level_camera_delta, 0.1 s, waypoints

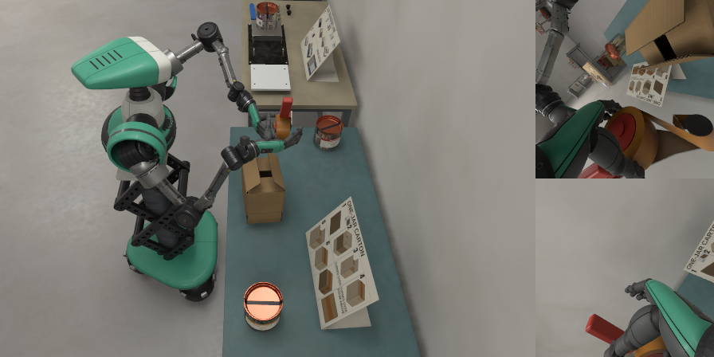R 90 864 967, 37 -24 90, 92 25 -31, 96, tips 15 -12 123, 21 106 124, 5 107 126, -13 107 122, -28 104 102. L 85 990 1079, 98 8 -16, 18 -41 89, 96, tips 16 7 124, 22 -113 120, 4 -111 123, -12 -106 122, -28 -105 102. Base. Camera 2209, 3 77 64, 100 -4 0

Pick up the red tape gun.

R501500499500500500500t500499500i500501500m500498500l500500500 L501499500499499500493t496475502i499516504m499512502r501505501l500499500 B491501540
